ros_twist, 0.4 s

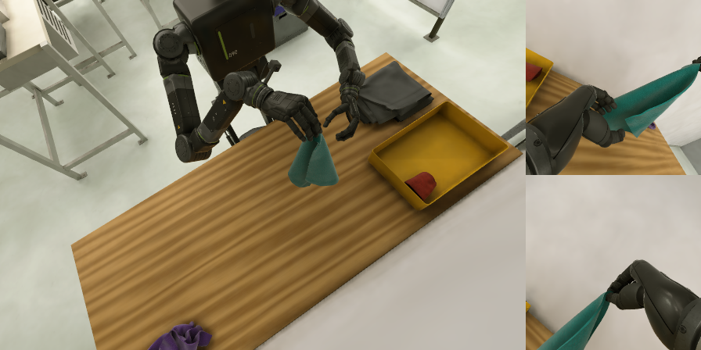R 552 -47 1264, 72 26 -65, 61 22 76, 0, tips 15 39 125, 18 52 126, 4 51 125, -12 47 122, -27 49 109. L 479 97 1048, 10 -98 -17, -99 -11 0, 44, tips 15 -17 124, 21 -76 126, 4 -76 125, -12 -77 122, -27 -79 109. Base. Camera 813 -283 1786, -41 11 -91, 53 84 -14

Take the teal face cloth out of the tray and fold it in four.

right_twist: {linear: {x: 0.000, y: 0.000, z: 0.000}, angular: {x: 0.00, y: 0.00, z: 0.00}}
right_gripper: {position: 0.000}
right_thumb: {thumb_x: 0.000, thumb_y: 0.000, thumb_z: 0.000}
right_index: {index_x: 0.000, index_y: 0.000, index_z: 0.000}
right_middle: {middle_x: 0.000, middle_y: 0.000, middle_z: 0.000}
right_ring: {ring_x: 0.000, ring_y: 0.000, ring_z: 0.000}
right_little: {little_x: 0.000, little_y: 0.000, little_z: 0.000}
left_twist: {linear: {x: 0.000, y: 0.000, z: 0.000}, angular: {x: 0.00, y: 0.00, z: 0.00}}
left_gripper: {position: 0.044}
left_thumb: {thumb_x: 0.000, thumb_y: 0.000, thumb_z: 0.000}
left_index: {index_x: 0.000, index_y: 0.000, index_z: 0.000}
left_middle: {middle_x: 0.000, middle_y: 0.000, middle_z: 0.000}
left_ring: {ring_x: 0.000, ring_y: 0.000, ring_z: 0.000}
left_little: {little_x: 0.000, little_y: 0.000, little_z: 0.000}
cmd_vel: {linear: {x: 0.000, y: 0.000}, angular: {z: 0.000}}
